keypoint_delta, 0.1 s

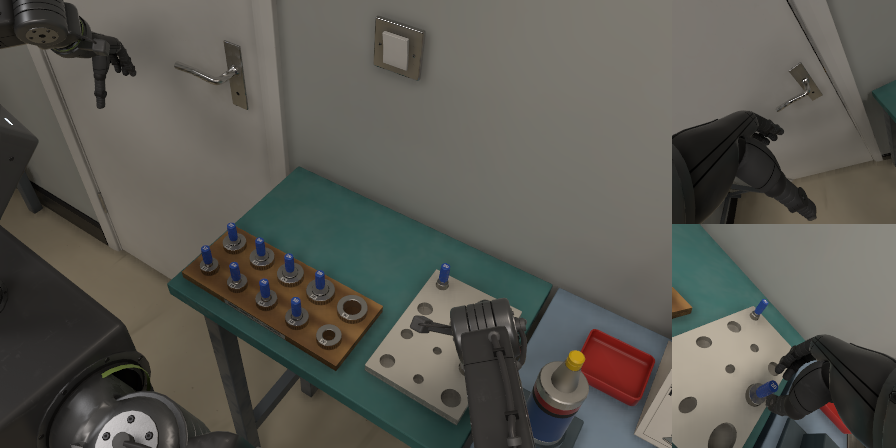R 201 766 487, 0 100 0, 46 0 89, 27, tips 13 20 104, 20 59 105, 6 59 105, -8 34 56, -18 32 50. L -373 579 879, 0 100 -1, -25 -1 -97, 81, tips 13 10 103, 18 -89 104, 3 -90 105, -11 -90 102, -24 -88 86. Base. Camera 846, 0 72 69, 100 0 0

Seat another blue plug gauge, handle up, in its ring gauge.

R500520500503499508496499494t500504500i500495500m500496500r500500500l501500499 L500500500 B500500500
